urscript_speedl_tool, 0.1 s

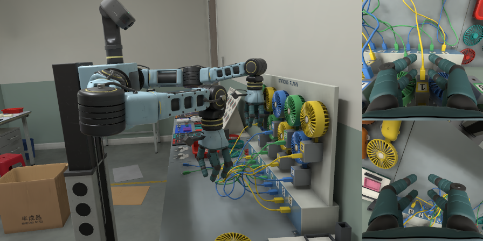R 74 325 745, 0 100 0, -47 0 88, 20, tips 19 -18 131, 19 18 131, -19 18 131, -19 -18 131. L 273 268 1085, -5 100 0, -1 0 100, 21, tips 18 19 131, 19 -18 131, -19 -19 131, -19 19 131. Base. Camera 1288, -1 22 98, 100 7 0

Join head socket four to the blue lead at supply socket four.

speedl(in_tool([0.000, 0.000, 0.000, 0.00, 0.00, 0.00]), a=5) # right
rq_move(208) # right
set_thumb([0.000, 0.000, 0.000]) # right
set_index([0.000, 0.000, 0.000]) # right
set_middle([0.000, 0.000, 0.000]) # right
set_ring([0.000, 0.000, 0.000]) # right
speedl(in_tool([0.022, 0.001, -0.030, 0.00, 0.00, 0.00]), a=5) # left
rq_move(208) # left
set_thumb([0.000, 0.000, 0.000]) # left
set_index([0.000, 0.000, 0.000]) # left
set_middle([0.000, 0.010, -0.002]) # left
set_ring([0.000, 0.000, 0.000]) # left
set_base([0.000, 0.000, 0.00])
